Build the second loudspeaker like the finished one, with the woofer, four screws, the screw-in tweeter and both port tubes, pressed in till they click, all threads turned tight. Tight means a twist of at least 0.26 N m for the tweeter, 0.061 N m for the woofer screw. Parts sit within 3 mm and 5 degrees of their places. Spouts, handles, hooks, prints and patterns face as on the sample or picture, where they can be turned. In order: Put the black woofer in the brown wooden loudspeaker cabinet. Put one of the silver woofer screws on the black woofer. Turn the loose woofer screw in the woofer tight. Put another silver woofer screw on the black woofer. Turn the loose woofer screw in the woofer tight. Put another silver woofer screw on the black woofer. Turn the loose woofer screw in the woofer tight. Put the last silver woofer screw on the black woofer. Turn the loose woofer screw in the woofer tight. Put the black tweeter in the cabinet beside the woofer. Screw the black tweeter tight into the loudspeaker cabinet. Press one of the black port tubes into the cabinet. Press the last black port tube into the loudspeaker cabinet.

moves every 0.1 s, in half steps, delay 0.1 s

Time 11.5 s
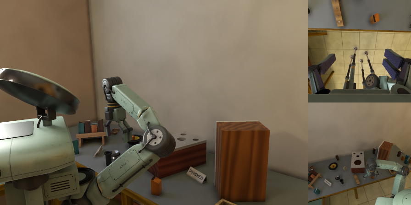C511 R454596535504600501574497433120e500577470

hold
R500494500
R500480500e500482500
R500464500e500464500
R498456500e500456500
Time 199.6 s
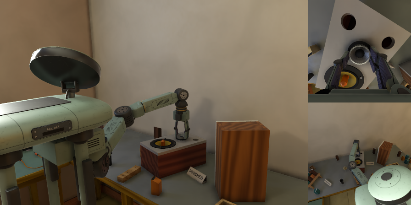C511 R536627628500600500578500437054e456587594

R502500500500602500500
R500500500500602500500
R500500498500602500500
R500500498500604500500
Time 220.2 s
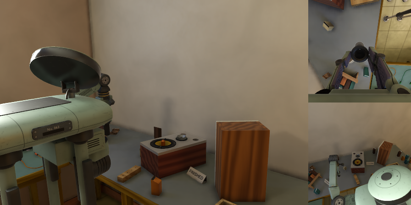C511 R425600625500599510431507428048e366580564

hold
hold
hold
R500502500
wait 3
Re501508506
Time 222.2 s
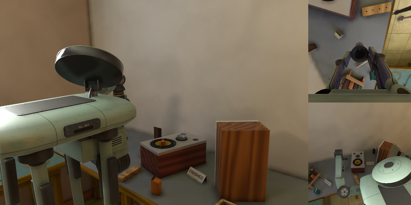C511 R449600628499600510431507428048e387582569

B540468500
B534474500
B525481501
B514488501
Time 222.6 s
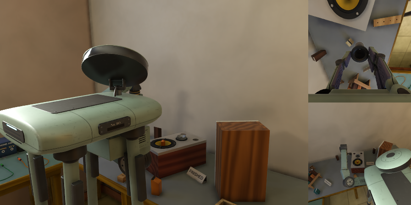C511 R470600631499600510431506428048e409582572

hold
hold
hold
hold
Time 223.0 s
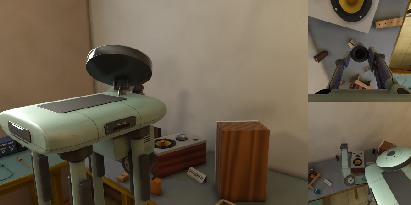C511 R472600631499599510431507428048e414582573

hold
hold
hold
R517500505e508484499
R537500510e521478510
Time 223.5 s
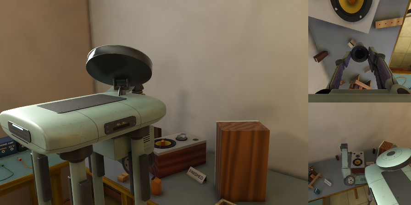C511 R472600632499600510431507428048e414582573

R564498515502498500500
R585500523504496499500
R601500525503496496500e566494556
R605500526501494496500e573498559
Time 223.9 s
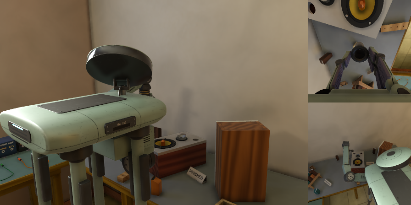C511 R485600635499599511432507427048e422578578

R607500528501494496500e580490552
R607500528501494496500
R607500526501494496500
R607500526499494496500
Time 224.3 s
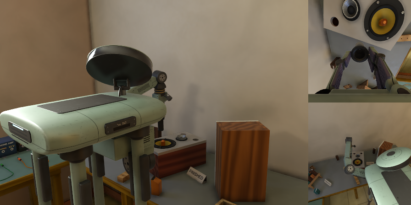C511 R508600641501599510435508424048e439576589

R607500526499494496500
R603502526499496496500
R587518523494496499500
R568536518489496502500
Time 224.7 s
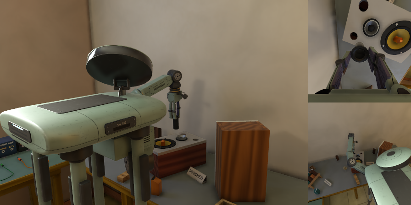C511 R532600647503600508439508421048e460575597

R537540510489498504500
R513534504491500503500
R500518500
hold
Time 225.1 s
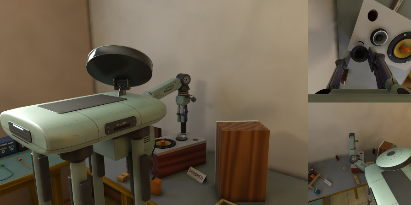C511 R542608649500600500440500420048e472578600

hold
hold
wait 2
R498498502
hold
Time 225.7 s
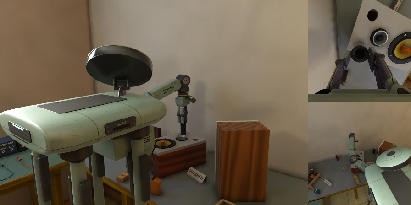C511 R541608649500600500440500420048e472579600

hold
hold
R502508500
R502514498
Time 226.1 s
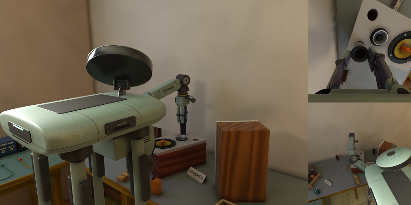C511 R541608649500600500440500420048e472579600

R500516498
R500516500
R500522500
R502530500
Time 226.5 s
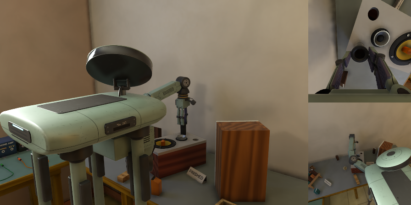C511 R541612649500600500440500420048e471580601

R500540500
R500548500
R500550502
R500548500
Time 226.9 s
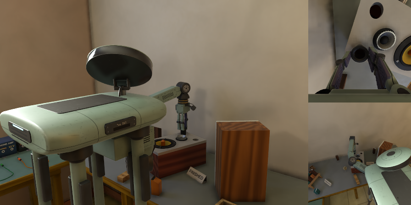C511 R541621649500600500440500420048e468584602

R500536500
R500524500
R500512500
hold
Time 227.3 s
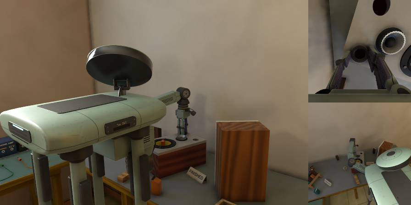C511 R541629649500600500440500420048e466588603

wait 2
R500504500
R500512500
R500518500
R500524500
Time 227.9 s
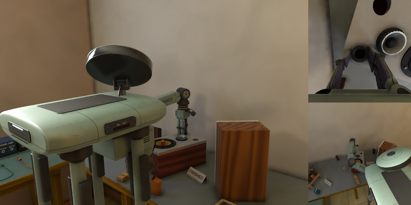C511 R541629649501600501440501420048e466589604

R500530500
R500532500498500502500
hold
R500534500
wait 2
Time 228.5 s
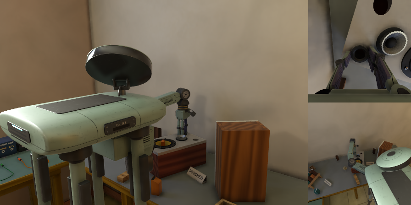C511 R541629649501600501440501420048e466589604

R500522500
R500514500
R500504500
R500496500
hold
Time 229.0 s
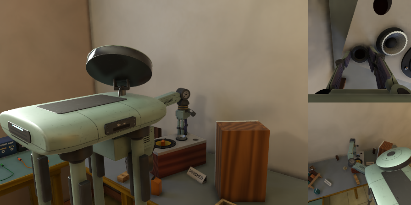C511 R541629649501600501440501420048e466589603

hold
R500494500498500502512
hold
hold
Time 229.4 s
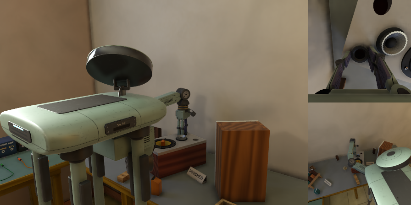C511 R541629649501600501440501420050e465589603

R500502500
hold
hold
hold
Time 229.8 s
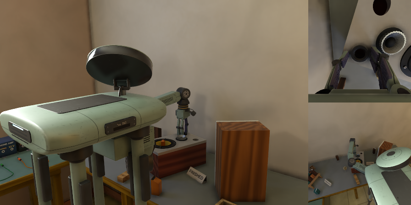C511 R541629649500600500440500420060e466588604

hold
R500484500
R505468497502496498506
R521454481507488495500
R541452464512478492500
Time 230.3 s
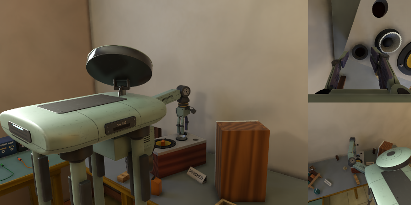C511 R542624648501600501442501419063e467587603

R562466444517468485500
R577490432522462477500
R581500429521458471500
R584500425518454465500e499514506
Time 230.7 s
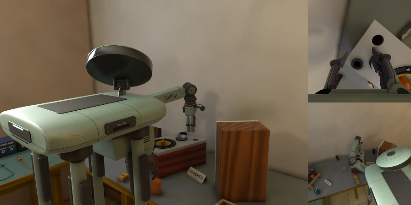C511 R557618636512598517466520408066e466581601

R584500425511454461500e508524512
R583500427503452460500e517508507
R583498427495450461500
R584500423486452463500e547514510
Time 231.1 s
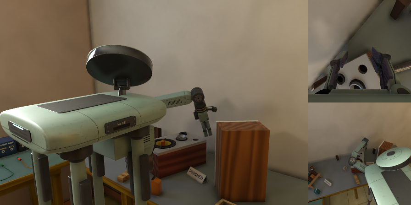C511 R575618619529590531507530405066e468582602

R582502423473450469500e566534515
R582502425462452475500e580522508
R582500423453452488500e592508497
R578500422449452500500e603504489
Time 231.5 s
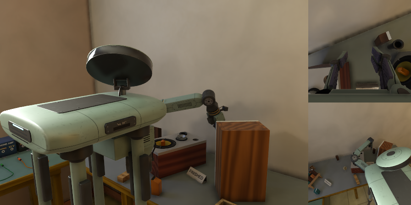C511 R593618602537590524546504411066e482586603

R578502422448452509500
R580504422448454520500
R578512422453456528500
R574526425459458536500
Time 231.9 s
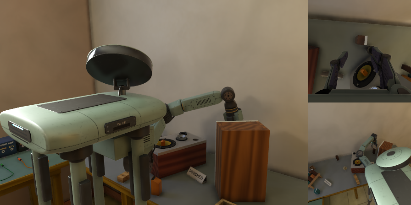C511 R610619585523597498576481437066e507586599

R559550441472464536500e616512437
R544568455482468533500
R525568474494476525500
R512558490500484514500
